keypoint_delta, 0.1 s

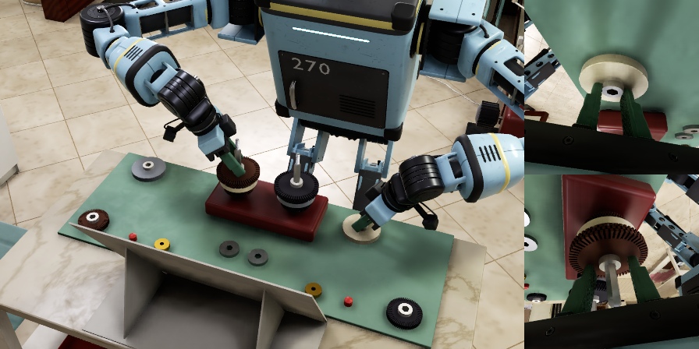R -53 828 1013, 50 87 6, -11 0 99, 40. L 214 923 931, -39 86 32, -65 -1 -76, 24. Camera 1819, 0 65 76, 100 0 0

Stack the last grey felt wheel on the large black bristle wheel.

R493489500501500499501500499 L498481498518501521487501484
